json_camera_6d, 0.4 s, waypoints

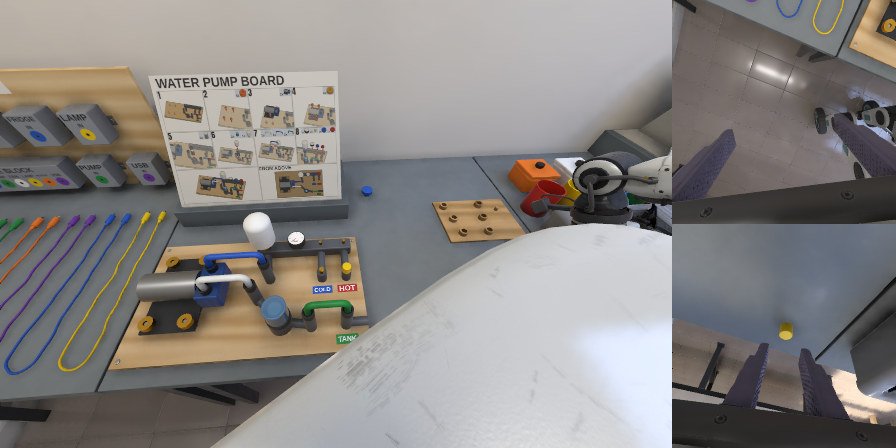R 472 163 459, 17 93 31, 95 -25 21, 40. L -502 236 113, 0 65 76, 83 -42 37, 128. Base. Head -34 49. Camera 510, 0 -66 -76
{"right": {"position": [0.472, 0.163, 0.459], "rotation": [-0.276, -0.258, 0.926, 0.945, -0.247, 0.213], "gripper": 0.040}, "left": {"position": [-0.502, 0.236, 0.113], "rotation": [-0.560, -0.626, 0.542, 0.828, -0.424, 0.367], "gripper": 0.128}, "base": [0.000, 0.000, 0.000], "head": [-0.595, 0.856]}

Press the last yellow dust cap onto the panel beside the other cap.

{"right": {"position": [0.471, 0.178, 0.476], "rotation": [-0.277, -0.258, 0.925, 0.945, -0.249, 0.214], "gripper": 0.040}, "left": {"position": [-0.502, 0.236, 0.113], "rotation": [-0.560, -0.626, 0.542, 0.828, -0.423, 0.367], "gripper": 0.128}, "base": [0.000, 0.000, 0.000], "head": [-0.594, 0.856]}
